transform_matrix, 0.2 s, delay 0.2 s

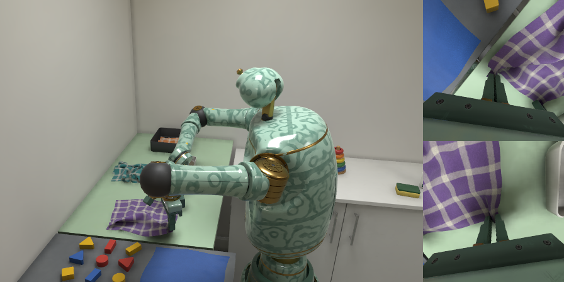R 421 -50 13, 1 0 -100, 1 -100 0, 10. L 410 123 43, 0 0 -100, 48 -88 0, 2. Base. Camera 128 1188 857, 13 -91 -40, -99 -15 3
right matrix: 1.000 0.007 0.010 0.421 0.007 -1.000 0.003 -0.050 0.010 -0.003 -1.000 0.013; gripper: 0.010
left matrix: 0.875 0.483 -0.005 0.410 0.483 -0.875 -0.004 0.123 -0.006 0.001 -1.000 0.043; gripper: 0.002
base: 0.000 0.000 0.000

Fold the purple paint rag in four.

right matrix: 1.000 0.007 0.007 0.420 0.007 -1.000 0.003 -0.048 0.007 -0.003 -1.000 0.009; gripper: 0.005
left matrix: 0.876 0.483 -0.006 0.410 0.483 -0.876 -0.004 0.123 -0.007 0.000 -1.000 0.043
